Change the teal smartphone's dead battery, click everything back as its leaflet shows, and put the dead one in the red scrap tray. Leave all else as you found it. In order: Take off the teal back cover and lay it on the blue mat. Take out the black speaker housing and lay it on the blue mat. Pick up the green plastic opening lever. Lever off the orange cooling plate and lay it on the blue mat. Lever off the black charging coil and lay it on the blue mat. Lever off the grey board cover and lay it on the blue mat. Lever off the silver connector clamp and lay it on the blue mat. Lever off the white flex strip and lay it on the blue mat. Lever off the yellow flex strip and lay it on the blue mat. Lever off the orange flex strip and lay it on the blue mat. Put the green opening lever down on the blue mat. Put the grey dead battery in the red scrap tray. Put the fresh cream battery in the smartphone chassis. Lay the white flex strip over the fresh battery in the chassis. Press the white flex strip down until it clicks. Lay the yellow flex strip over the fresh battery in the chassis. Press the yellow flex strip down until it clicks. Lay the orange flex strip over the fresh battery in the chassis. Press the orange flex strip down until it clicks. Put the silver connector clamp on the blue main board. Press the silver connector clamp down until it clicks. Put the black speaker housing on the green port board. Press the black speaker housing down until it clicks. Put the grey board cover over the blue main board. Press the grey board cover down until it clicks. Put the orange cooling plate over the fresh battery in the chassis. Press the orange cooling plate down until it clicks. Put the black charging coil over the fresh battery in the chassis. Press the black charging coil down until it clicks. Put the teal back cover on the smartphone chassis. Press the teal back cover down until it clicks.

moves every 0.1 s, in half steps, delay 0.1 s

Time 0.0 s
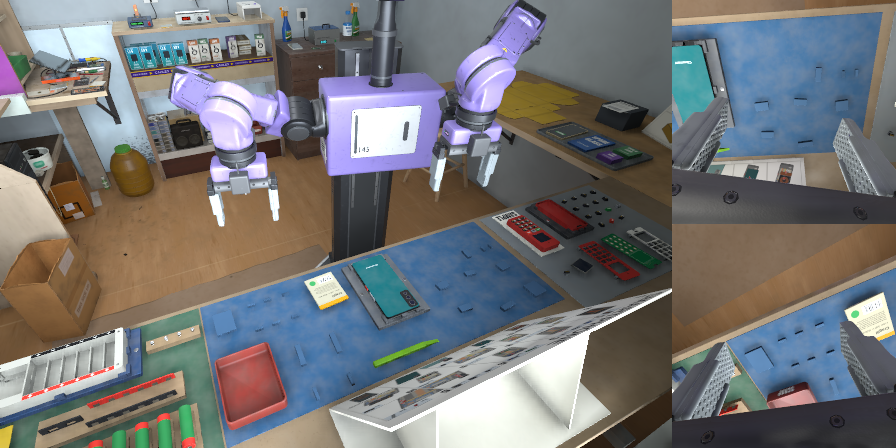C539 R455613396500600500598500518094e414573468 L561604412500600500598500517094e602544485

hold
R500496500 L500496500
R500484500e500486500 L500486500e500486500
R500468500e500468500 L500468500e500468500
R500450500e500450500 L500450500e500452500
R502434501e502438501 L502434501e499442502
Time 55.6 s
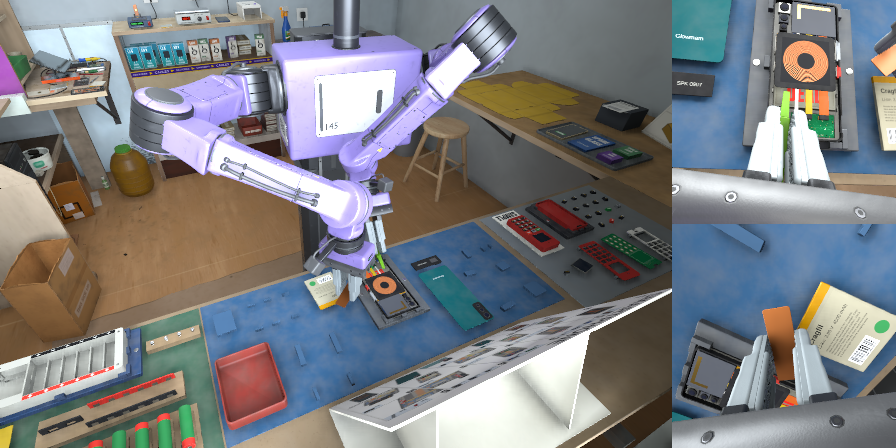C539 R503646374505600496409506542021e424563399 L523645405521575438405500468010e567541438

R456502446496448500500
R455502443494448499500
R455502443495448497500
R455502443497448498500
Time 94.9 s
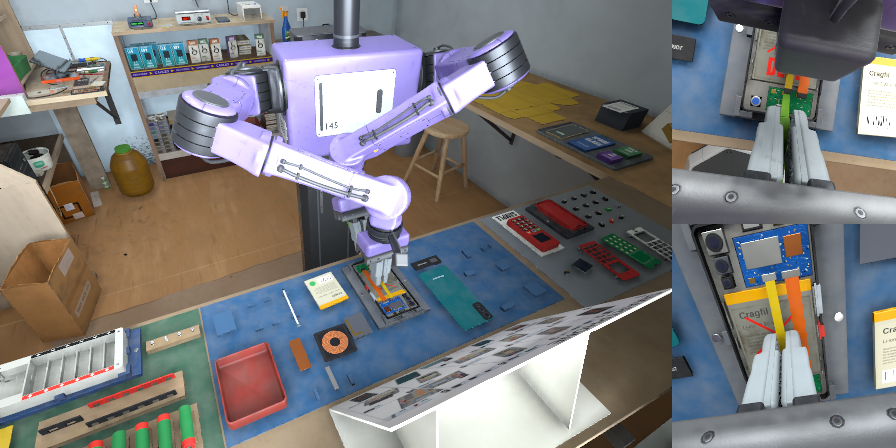C539 R522651390500600500409500459006e445563395 L515644406519588457408500460010e574550435

R478472494498500499507
R451472485
R421478476497500498500
R395488465497500498500e395494519 L497498501
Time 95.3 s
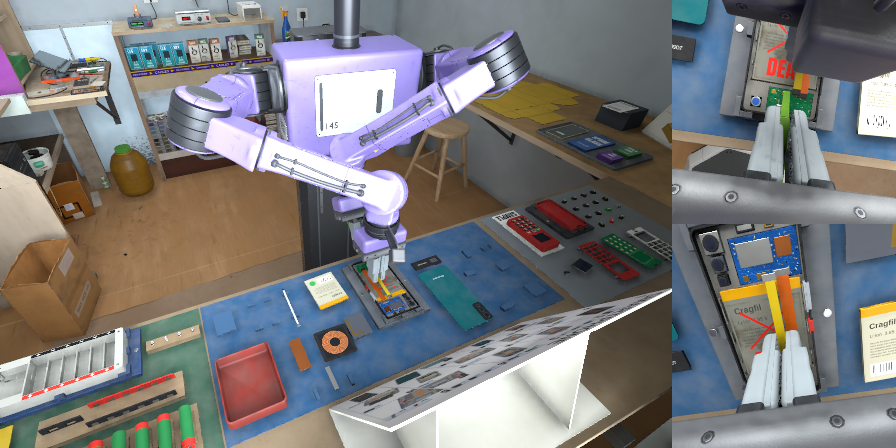C539 R519647389500600499409500459006e441561396 L515645406519588457408500460010e574550435

R375498460497500498500 L495496501
R365502457496500500500 L486496503
R361504457494500499500 L480494502
R361504457 L476496502
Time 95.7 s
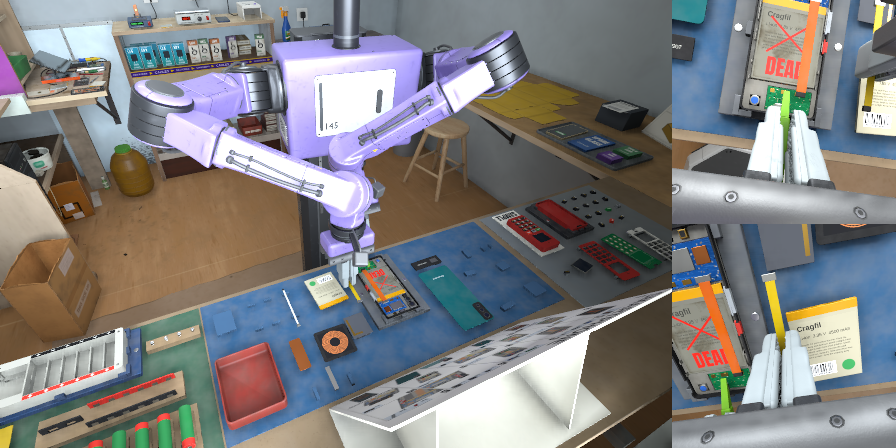C539 R499646382502600497409501459006e419560401 L514644407519588457408500460010e573550434

R361506457494500499500 L477496500
R365506457
R373512459496500500500
R394520467496500500500
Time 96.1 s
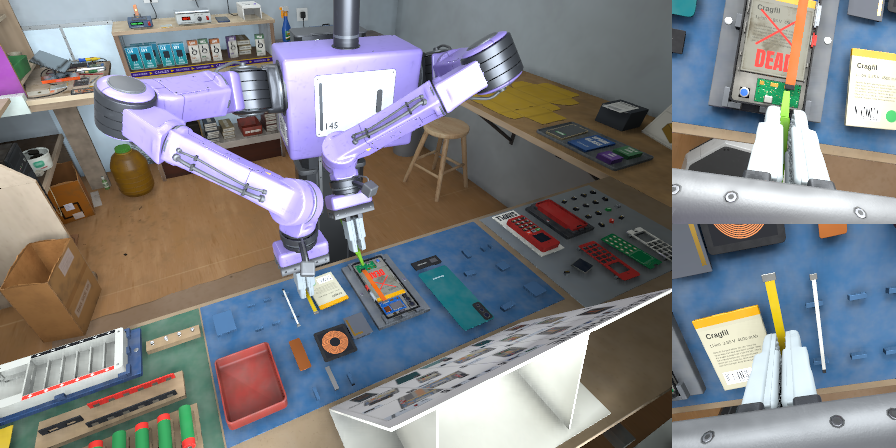C539 R480647376503600494409501459006e406561408 L511644407519588457408500460010e571550434

R421530476
R453536486
R476538493
R491530495
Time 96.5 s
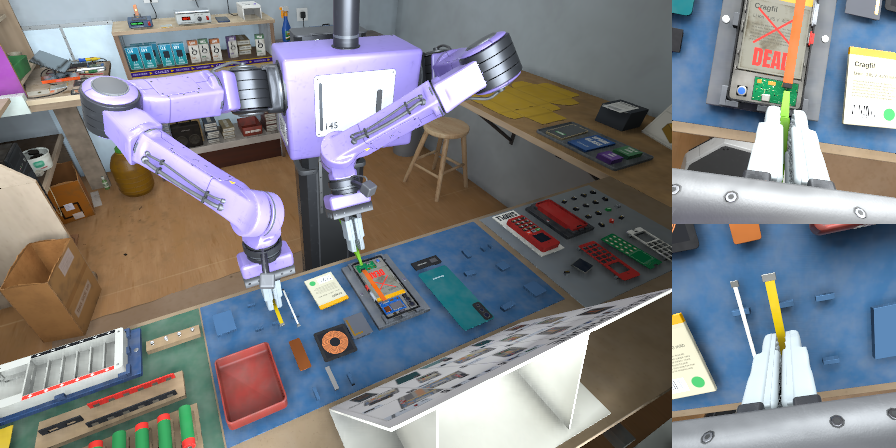C539 R466651372504600492409500459006e397565415 L510644407519588457408500460010e571550434

R497522498500500500510
R500512500500500500509 L500500500
hold
hold
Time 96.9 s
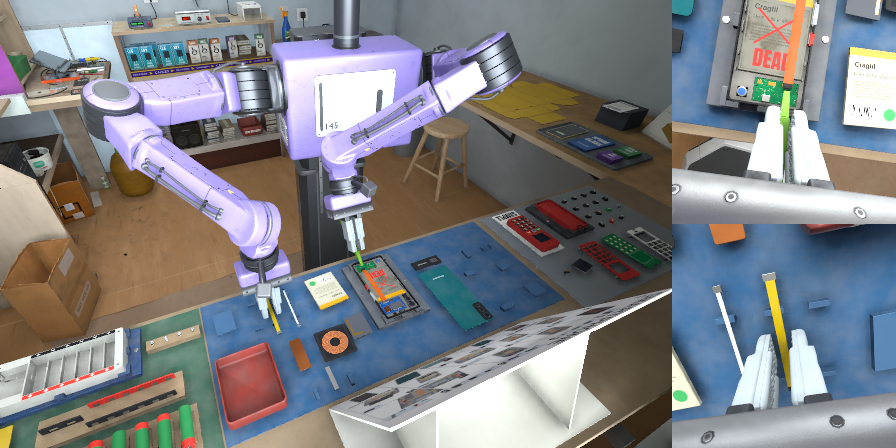C539 R465654371504600492409500459015e397566414 L510644407519588457408500460010e571550434

R500500500
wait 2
R500496500
R500490500
R502476501
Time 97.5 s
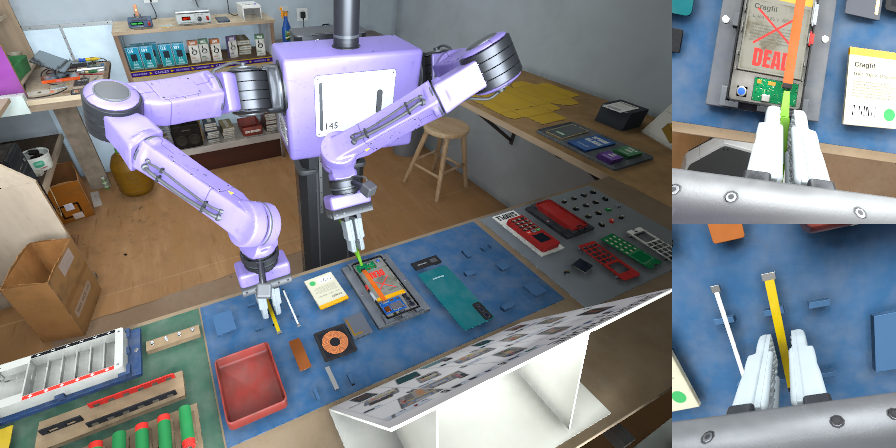C539 R465654371504600492409500459015e397566414 L510644407519588457408500460010e571550434

R505462503
R521454508
R543452514
R575464523503500502500
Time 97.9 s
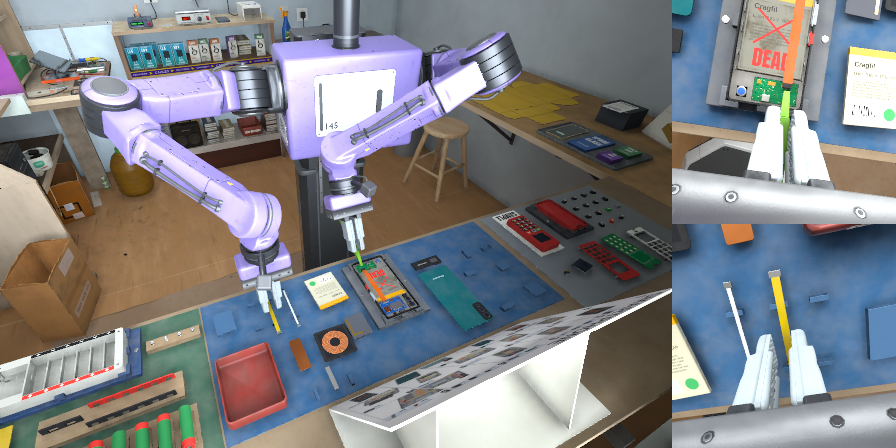C539 R467648372504600492409500459015e397563415 L510644407519588457408500460010e571550434

R603476531
R622490538505500503500
R632496541506500501500
R634498545506500501500
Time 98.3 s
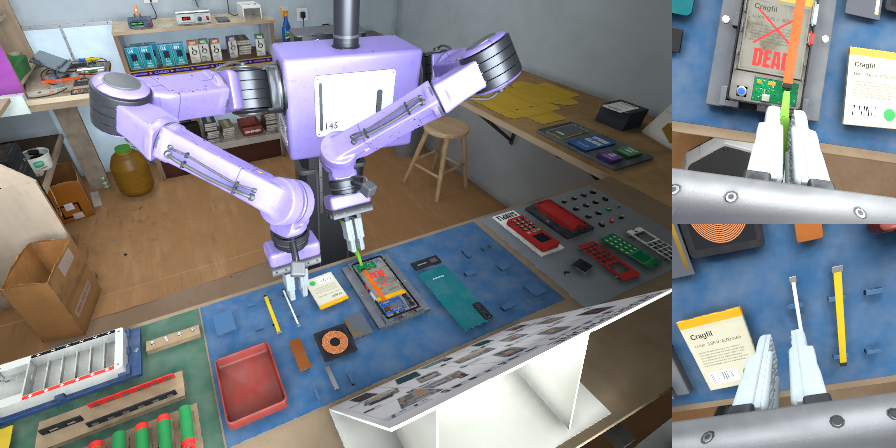C539 R484645377502600495409500459015e409560406 L510644407519588457408500460010e571550434

R634498545506500501500
R636498546506500501500 L500502500
R632500544506500501500 L501504498
R619506538 L501508498
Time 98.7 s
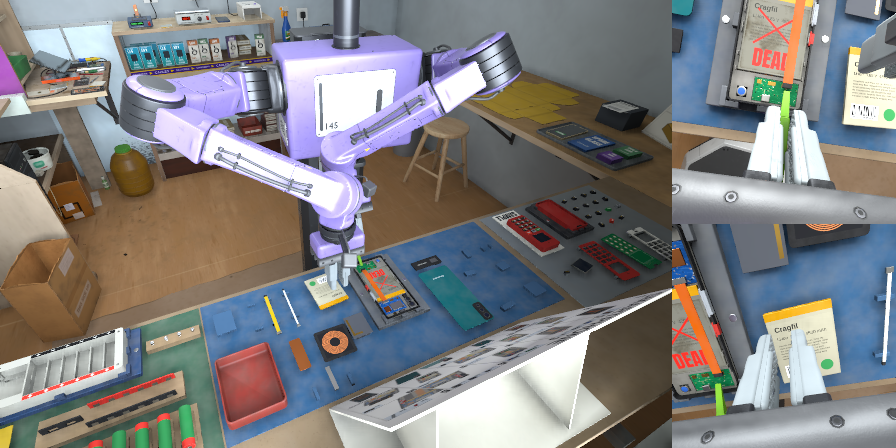C539 R505645384500600498409500459015e428559398 L510644407519588457408500460010e571550434

R599516533504500500500 L501512498
R568522522 L501512498
R539526512 L498512499
R518522506 L500508500
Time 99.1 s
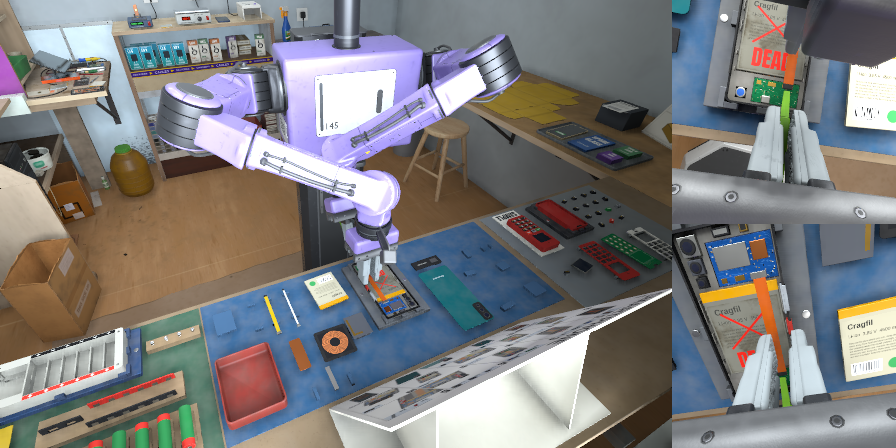C539 R517647388500600500409500459015e438561396 L510645406519588457408500460010e571551434

R506518501 L500506500
hold
hold
hold
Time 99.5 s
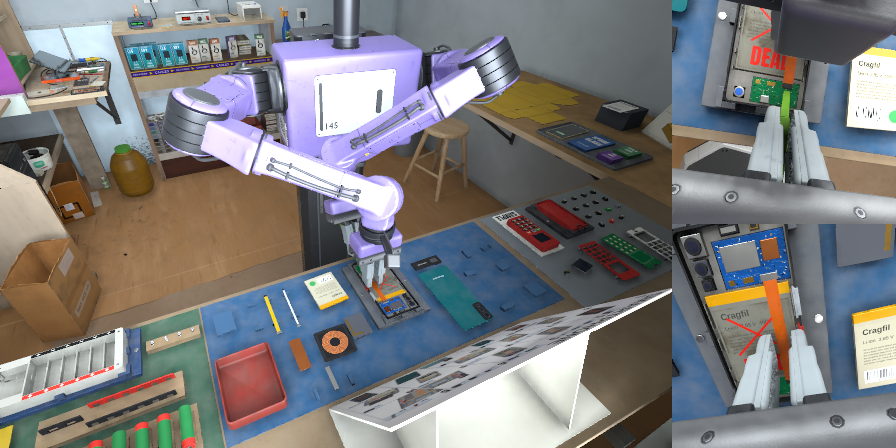C539 R518650388500600500409500459015e441562395 L510646406519588457408500460010e570552433

hold
L501502498
L502502497
L503500495
R500500500 L504500493
L505500491
hold
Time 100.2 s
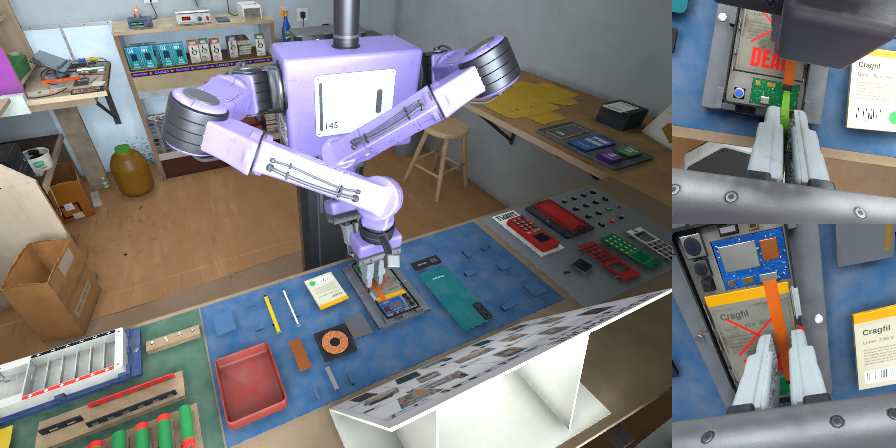C539 R518650388500600500409500459015e441563395 L511646406519588457408500460010e571552433

hold
hold
L503498495
L503494495
L503492495
